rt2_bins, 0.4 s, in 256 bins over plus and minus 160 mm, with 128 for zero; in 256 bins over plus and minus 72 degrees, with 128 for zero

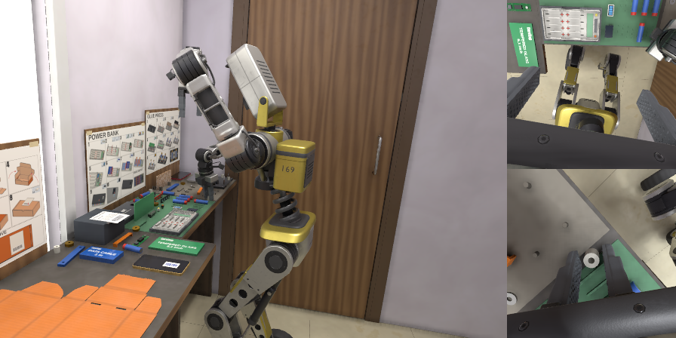R 370 -167 17, -6 -19 -98, -95 32 0, 25. L 335 69 420, 0 0 -100, 0 -100 0, 110. Base. Camera -343 1161 515, 34 -91 -23, -93 -37 7

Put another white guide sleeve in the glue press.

0 128 128 128 128 128 128 234 128 128 128 128 128 128 0 128 128 128
